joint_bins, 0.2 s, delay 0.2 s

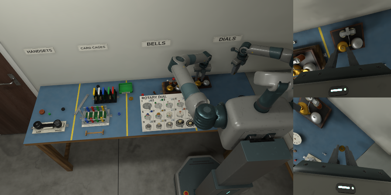R joints 89 33 -104 85 -90 76 -158, 677 -213 164, 0 0 -100, 50 -86 0, 25. L joints 85 15 -109 74 -90 69 -123, 685 62 92, 1 1 -100, -5 -100 -1, 36. Torso joints 908. Base. Camera -423 542 1421, 58 -1 -81, -5 -100 -2

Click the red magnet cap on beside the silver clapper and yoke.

123 110 129 117 127 127 134 0 135 149 126 155 122 129 163 79 128 128 128 128
